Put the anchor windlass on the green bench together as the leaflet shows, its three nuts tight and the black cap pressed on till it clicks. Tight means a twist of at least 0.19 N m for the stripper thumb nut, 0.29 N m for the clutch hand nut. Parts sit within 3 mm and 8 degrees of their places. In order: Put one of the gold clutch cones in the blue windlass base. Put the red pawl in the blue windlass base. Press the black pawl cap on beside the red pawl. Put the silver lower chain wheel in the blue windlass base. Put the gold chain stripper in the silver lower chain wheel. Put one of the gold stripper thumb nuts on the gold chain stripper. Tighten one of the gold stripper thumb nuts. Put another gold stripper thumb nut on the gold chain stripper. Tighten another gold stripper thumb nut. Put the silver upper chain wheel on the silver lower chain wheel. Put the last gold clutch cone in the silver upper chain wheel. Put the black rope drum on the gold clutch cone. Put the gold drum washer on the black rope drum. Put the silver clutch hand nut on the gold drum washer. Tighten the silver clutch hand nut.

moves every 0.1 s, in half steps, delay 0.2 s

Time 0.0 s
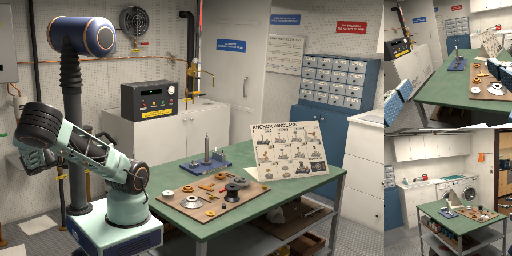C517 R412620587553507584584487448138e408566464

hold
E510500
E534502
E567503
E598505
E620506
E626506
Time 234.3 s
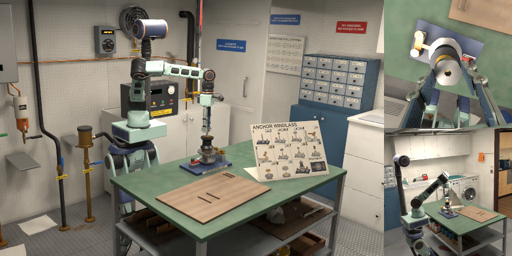C517 R522641734499600499474498403051e435564724

R500506500
R500508500e500508494
R500508500e501510493
R499508502
hold
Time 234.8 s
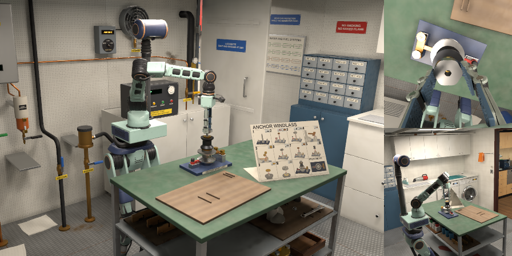C517 R523644735499600499474499403051e435566723

R500500503
hold
hold
R502502501
R502506501
R500510503
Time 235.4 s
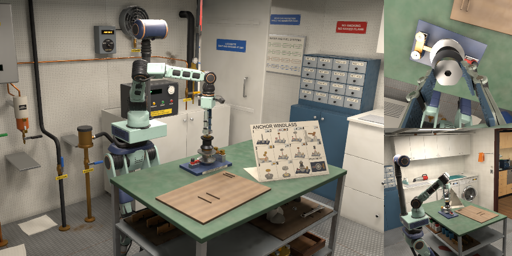C517 R523645735499600499474498403051e436566723

R500508503501506498500
R500504503501542498500
R500502503503580500500
R500502503504598498500
R500502503503602497500e503468531
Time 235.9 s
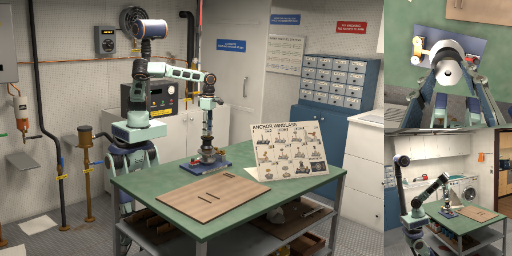C517 R523646735499600498446498416051e436563726

R502502504503602497500
R502502504503602497500
R500502506503602497500
R499502504500604497500
R499502504500602497500e507474535
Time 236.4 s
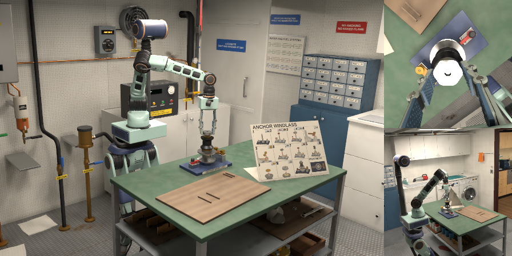C517 R523646734498600499400498497051e438554736

R499502504500600497500
R499502504501602496500
R499504504500600497500
R500504506501600498500
R500504506501594498500
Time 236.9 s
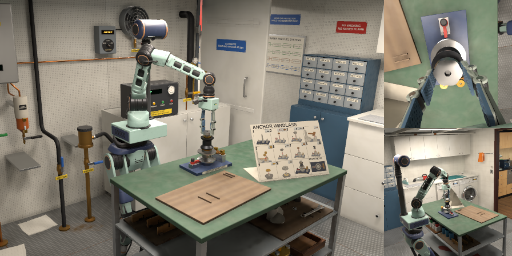C517 R523646734499600499441500581051e441547746

R499502507500560500500
R498502506500520500500
hold
hold
R499504507500500500513
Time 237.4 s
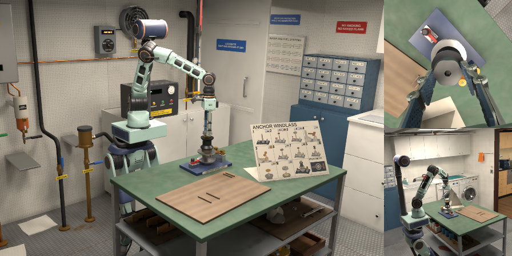C517 R523646734499600499482501598051e442545750

hold
hold
hold
R500500497500476500500e495506485
R500500497500432500500
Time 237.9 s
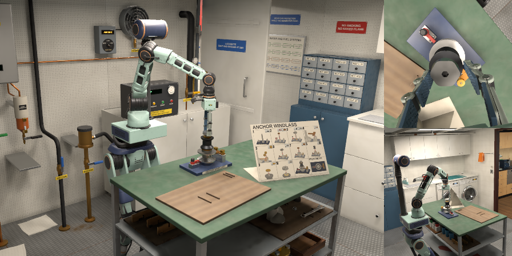C517 R523646735499600499479501598064e442545751

R498500499500404500500
R500498500499392502500
R500498500499390502500e488526458
R500500500502394501500
R500500497502394501500
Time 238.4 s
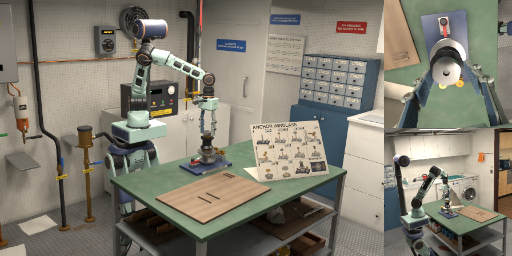C517 R523646735499600499414500551064e439549742

R501500498499394502500
R500500500499392502500e490534460
R500500500500394500500
R498500499500396500500
R500500500499394502500e496538462
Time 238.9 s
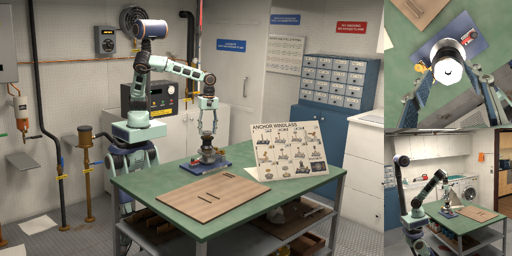C517 R523646735499600499412499452064e436558730

R500500500499394502500
R500502500500394500500
R500502500500394500500e499544467
R500500500499392502500
R501500498499394502500
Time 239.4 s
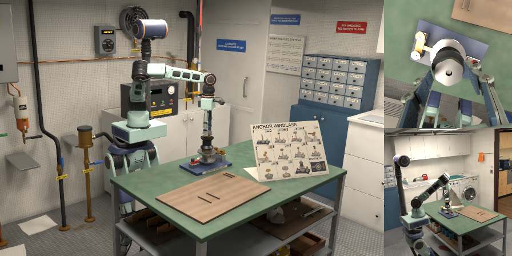C517 R523646735500600499505499400064e436569721

R500500500499392502500e505544473
R498500499499394502500
R500502500499394502500
R500502500499396502500e506538481
R500500500500394500500
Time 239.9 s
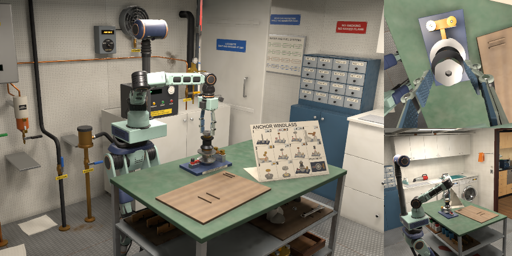C517 R523646735499600499589500454064e437580714

R500500500500394500500
R500500500499392502500e512538486
R500500500499394502500
R500502500499394502500e505512497
R499502502499394502500
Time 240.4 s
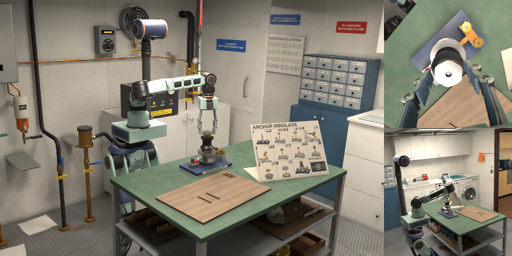C517 R523646735500600499590501543064e439590710

R500500500499392502500e503510497
R501500498499416502500e500500500
R500500500500462500500
R499500502500490500500
R500500500
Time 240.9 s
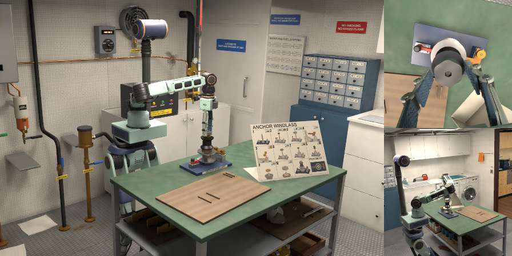C517 R523646735499600500534501594064e439591710

R500500500500502500460
R500500500500502500460
R500500500500500500460
R500500500500500500460
R500500500500500500490
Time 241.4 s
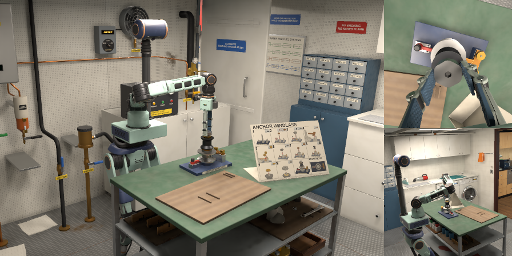C517 R523646735499600499534501594051e439591710

R500500500500500500490
R502500501500524500490
R502500501500568500500
R502498501500598500500
R500498500501606498500e491466513
